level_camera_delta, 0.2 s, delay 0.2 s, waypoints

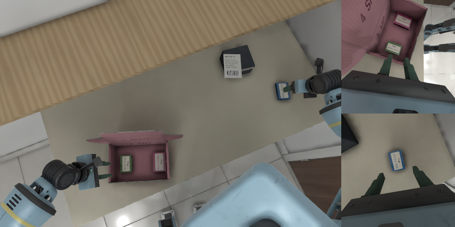R 531 955 345, 0 97 23, 100 -1 6, 77. L -227 925 16, 46 89 8, 19 0 -98, 32. Base. Camera 1069, 1 97 24, 100 -1 0

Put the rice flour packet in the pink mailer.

R498534511500500500497 L500500499500499500500 B500500500
